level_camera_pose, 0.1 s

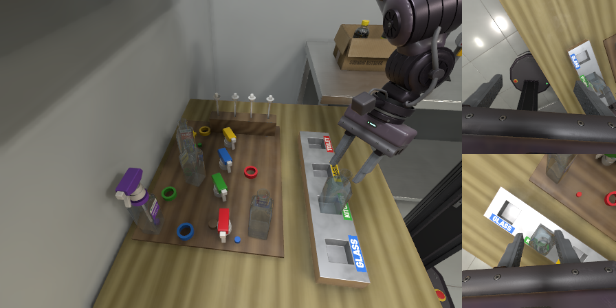R 233 359 316, -26 95 -17, -53 0 85, 46. L 364 175 53, 0 100 0, -74 0 67, 110. Base. Camera 562, -1 70 71, 100 2 0
R558590329474595483447500585046 L591544263500600500426500567110 B500500500

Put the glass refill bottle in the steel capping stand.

R550588321469591471434501575046
